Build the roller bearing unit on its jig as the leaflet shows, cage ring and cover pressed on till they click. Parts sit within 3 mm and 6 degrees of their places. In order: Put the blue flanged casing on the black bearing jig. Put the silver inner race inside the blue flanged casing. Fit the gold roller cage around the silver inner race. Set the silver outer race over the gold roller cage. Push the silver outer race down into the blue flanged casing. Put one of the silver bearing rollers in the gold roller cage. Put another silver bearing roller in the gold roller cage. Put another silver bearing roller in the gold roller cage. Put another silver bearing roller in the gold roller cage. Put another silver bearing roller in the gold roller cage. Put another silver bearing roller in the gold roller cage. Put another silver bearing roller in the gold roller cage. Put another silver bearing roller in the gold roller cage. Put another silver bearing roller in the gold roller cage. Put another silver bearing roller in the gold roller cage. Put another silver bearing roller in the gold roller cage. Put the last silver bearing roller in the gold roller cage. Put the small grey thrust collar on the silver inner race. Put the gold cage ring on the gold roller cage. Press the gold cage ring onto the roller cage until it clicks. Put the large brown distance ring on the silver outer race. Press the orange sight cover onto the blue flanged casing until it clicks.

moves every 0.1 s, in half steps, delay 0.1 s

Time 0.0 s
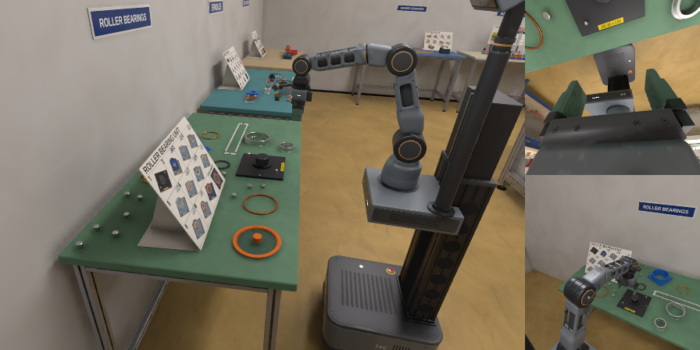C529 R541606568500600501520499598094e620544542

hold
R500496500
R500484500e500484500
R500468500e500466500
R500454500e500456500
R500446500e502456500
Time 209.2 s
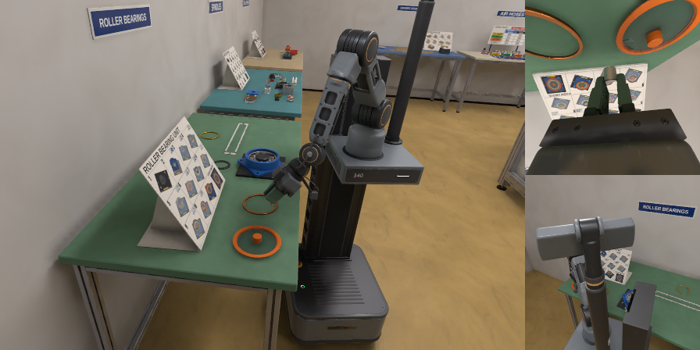C529 R510642482436577492513500401017e571532518

B438500502
B442500502
B446500502
B451500502
B456500501
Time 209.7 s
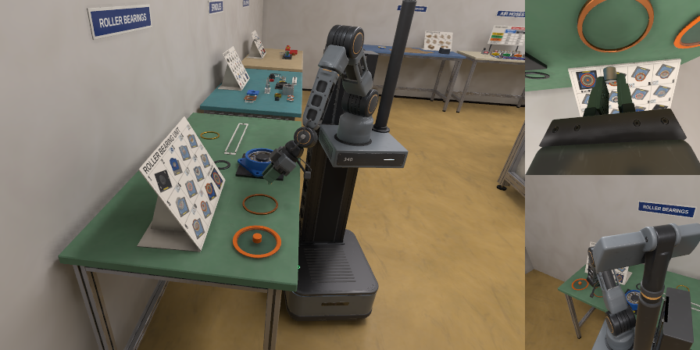C529 R509642509436577491514500401017e569532548

B461500501
B467500501
B472500501
B478500501
B484500501
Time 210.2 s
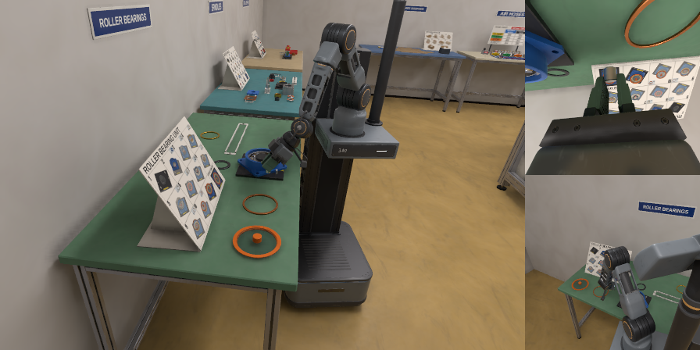C529 R508642527436577491514500401017e568532564

B491500500
hold
hold
hold
B500500497
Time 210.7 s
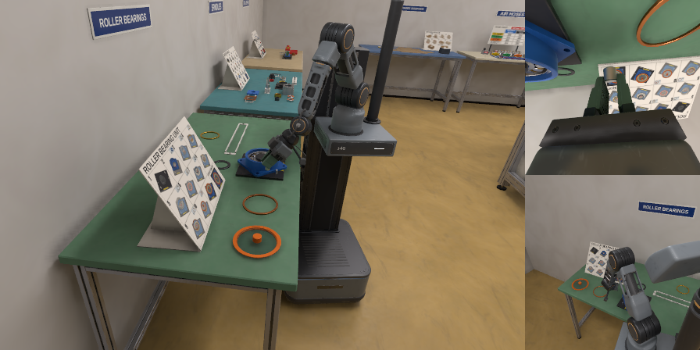C529 R508642530436577491514500401017e568532567

B502500490
B504500480
B507500469
R499500502 B509500459
B511500450
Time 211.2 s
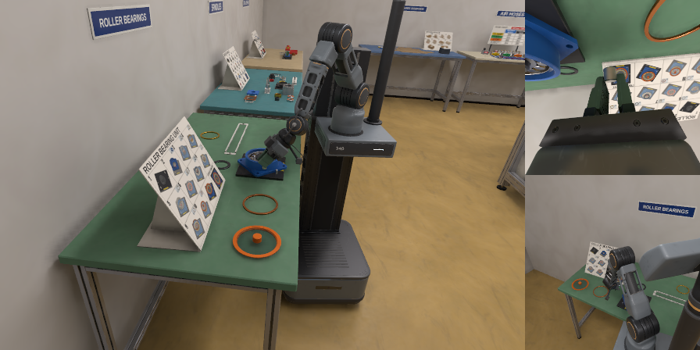C529 R502642534436577495507500400017e564532567

B512499443
B514499435
B516499429
R497500501 B517499425
B517499421
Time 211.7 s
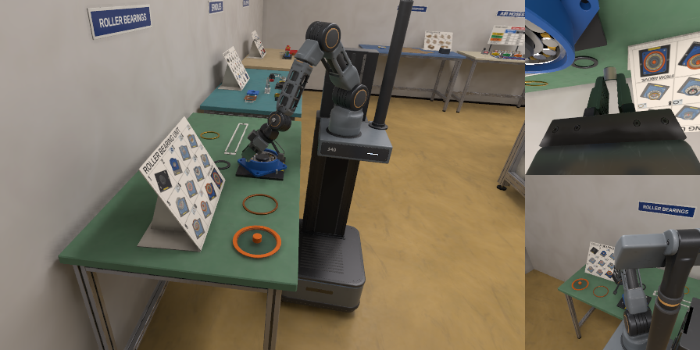C529 R483642555437577512482500402017e552532570

B517499418
B518498417
B518498417
B518498419
B517499423
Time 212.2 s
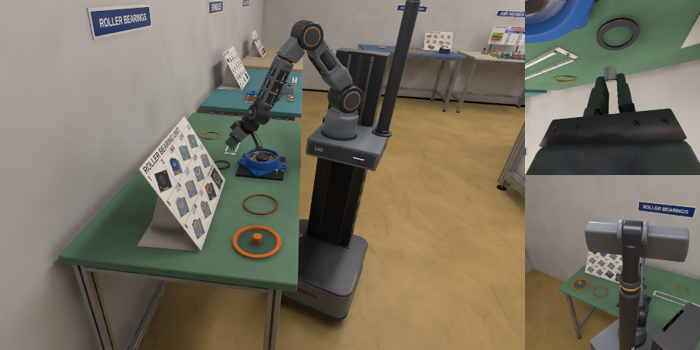C529 R469642581442577528456500410017e538532578

B516499426
B515499430
B514499436
B513499445
R502500498 B511499453
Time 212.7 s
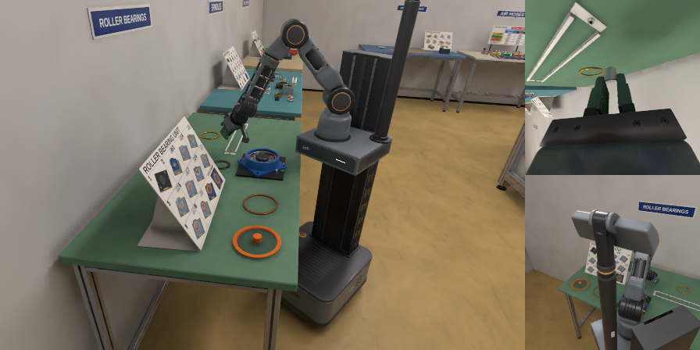C529 R463642608451577542434500425017e529532587

B508499462
B506499471
R500498500 B504500481
B502500491
R499500498
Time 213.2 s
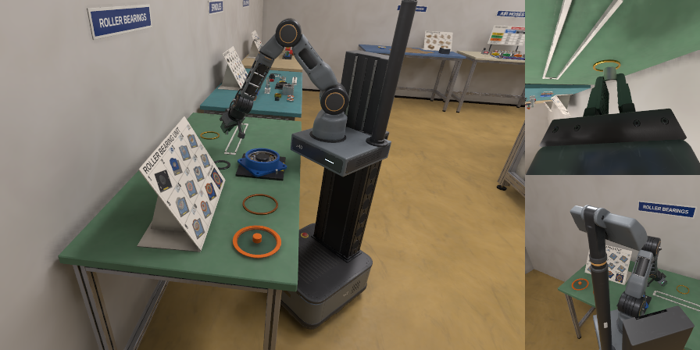C529 R462642620457577547426500433017e526532591

hold
R499500498
hold
hold
R516500491500510500500
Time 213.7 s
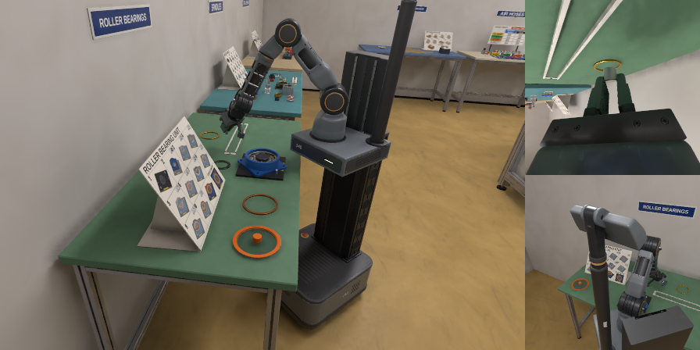C529 R462642620457577548426500433017e526532590

R534500481500522500500
R546498472502532499500
R551500468502536499500
R553500468499538498500
R555500469499538498500
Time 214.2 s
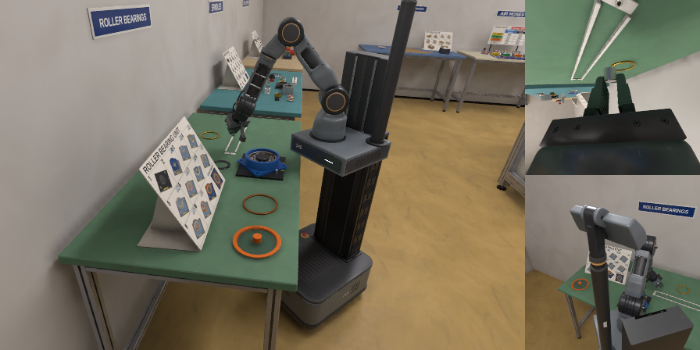C529 R474642613471576558411500455017e528530584

R555500467500538500500
R557502466500538500500
R555500467499538498500
R556500464499538498500
R565502458502536499500
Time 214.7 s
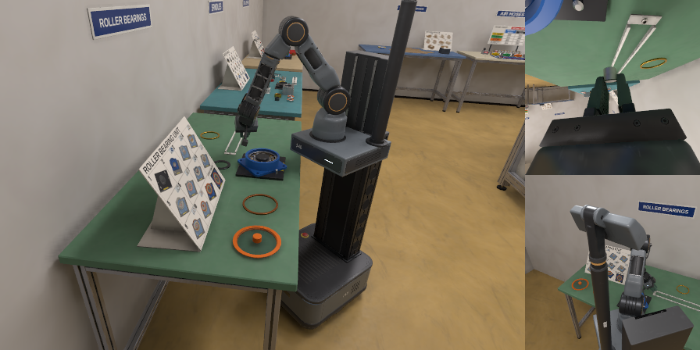C529 R488642604492577564401500488017e530529577

R572502454502536499500
R574502453500536500500
R570502456499538498500
R563504458499538498500
R556506463499538498500
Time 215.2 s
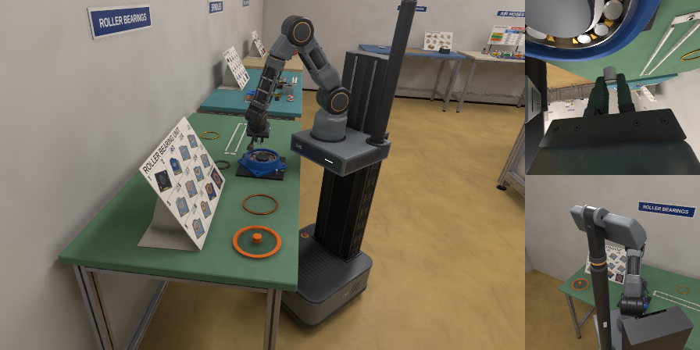C529 R506643592514576563402500521017e533528570

R545510470500538500500
R537510476500540500500
R528510481498538501500
R521510487498536501500
R512510492500528500500
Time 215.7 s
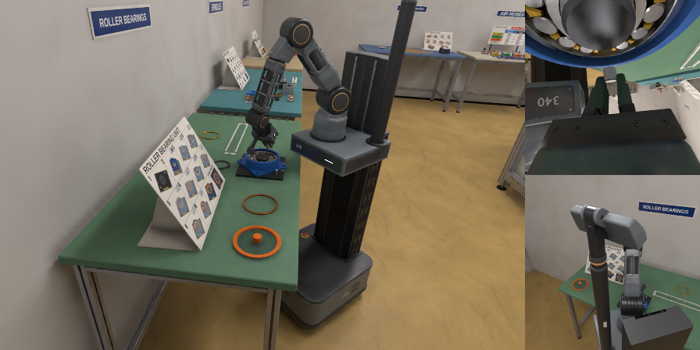C529 R516646585535577554417500555017e531530569

R503508497500518500500
R499504498500508500500
R500500500
hold
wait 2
R498510501
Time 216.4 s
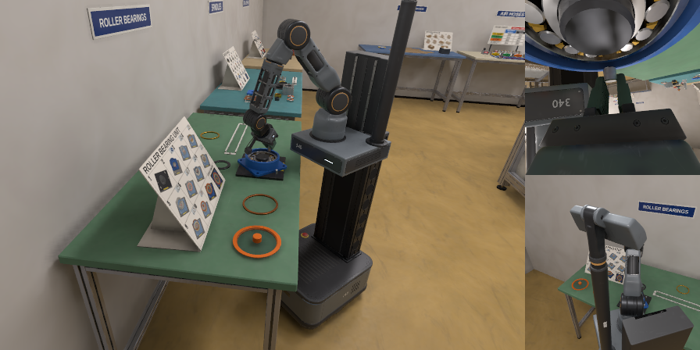C529 R516646585538577552420500560017e529531569

R496520501
R496524501
R496522501
R498520501
R500518500
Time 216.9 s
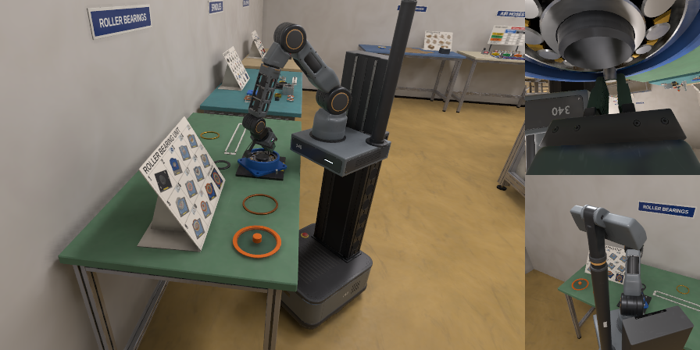C529 R516651585538577552420500560017e525535568

R500512500
hold
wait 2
R500498500500500500510
R500498500500500500507
hold
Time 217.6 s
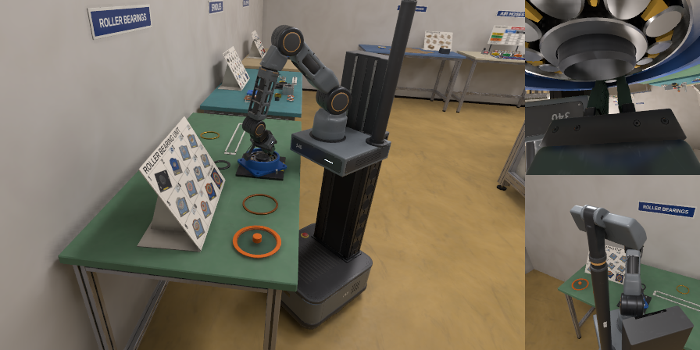C529 R516653585538577552420500560017e524536568

hold
hold
hold
R500492500
R500476500
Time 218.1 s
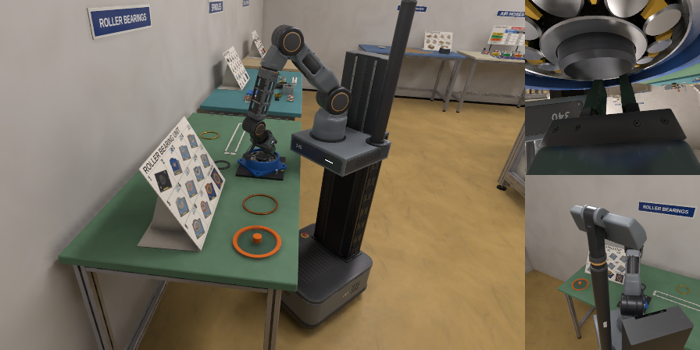C529 R516653585538577552420500560024e524535568

R491468498493504504500
R474470495483508511500
R445480491476512518540
R416488485477512520540
R395494483479512519540
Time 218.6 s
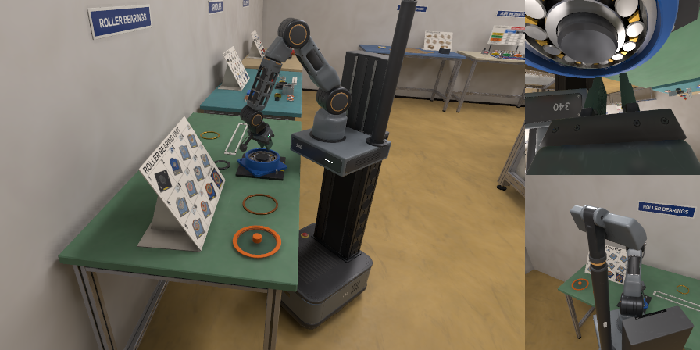C529 R508646584533586539424500565024e529530574

R387498484480510518540
R385506486479510521540
R389516485477512521540
R399528484476514524540
R414542486476514526540
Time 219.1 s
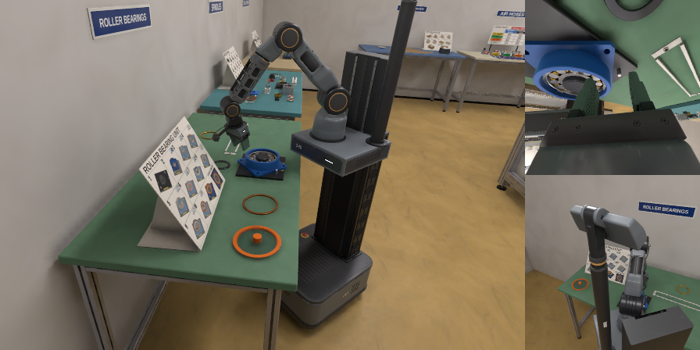C529 R478648580520596518431501572058e521536578

R438550489479512527532
R462552492480510525500
R482544495485508519500
R493528498491506511500
R498514499
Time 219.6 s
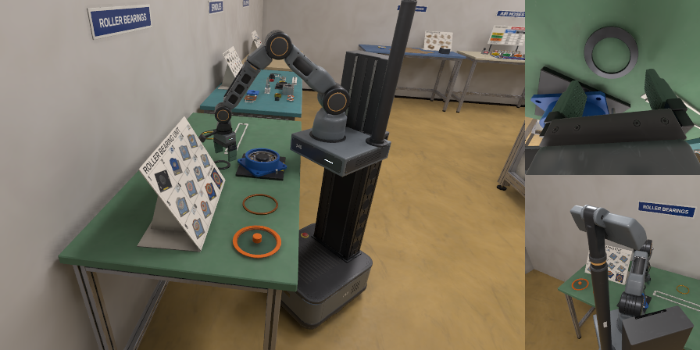C529 R466659578501600501438500578094e516542580

hold
hold
R502500499
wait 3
R494508495
R487516491
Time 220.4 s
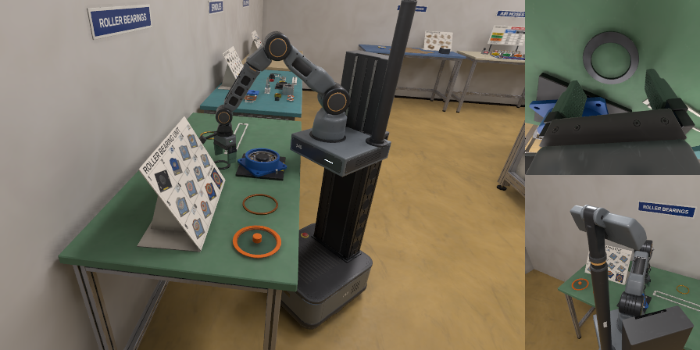C529 R466661577500600500438501579094e515543580

R481524485501500502500
R479528485
R486524489
R494518495
hold
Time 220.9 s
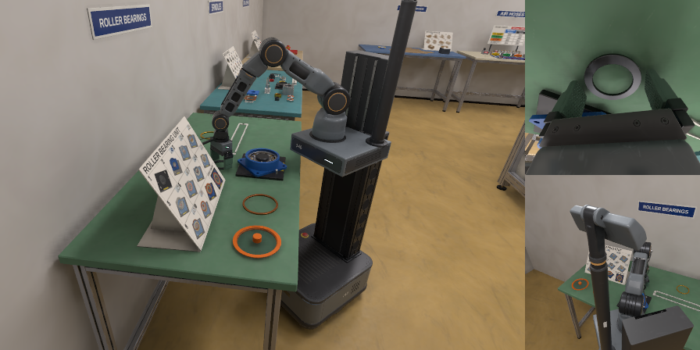C529 R462667574500600500438500579094e511549578

R500504500
hold
R500500500500500500478
hold
hold
hold
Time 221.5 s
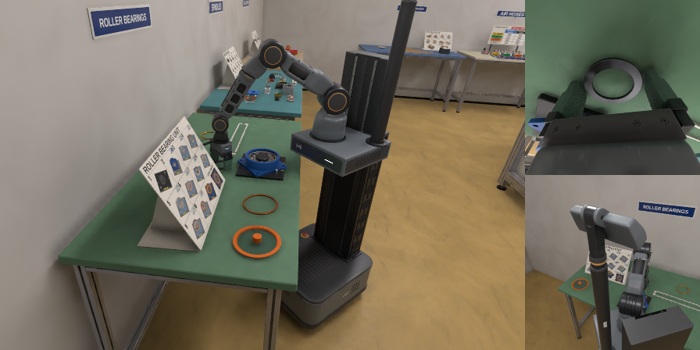C529 R462667574500600500438500579087e511549578

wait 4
R500500500500500500510
R500500500500500500507
hold
hold
hold
